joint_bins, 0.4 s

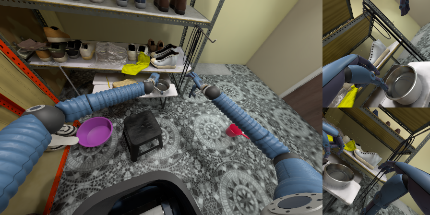R joints 21 58 -3 115 21 -36 49, 769 -513 205, 53 9 -84, 84 -11 53, 116, tips 15 -42 129, 23 126 133, 6 126 133, -10 126 128. L joints 89 6 -88 77 -4 -38 77, 906 -303 160, 48 -33 -81, -67 47 -58, 20, tips 16 -16 145, 15 -67 142, 6 -34 78, -9 -31 70. Torso joints 63. Camera 252 -36 753, 53 -29 -79, -31 -94 14

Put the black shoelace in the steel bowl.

128 128 128 128 128 128 128 255 128 128 128 128 128 128 128 128 128 128 128 128 135 153 128 173 138 108 124 45 128 128 128 128 128 128 128 128 128 128 128 128 127
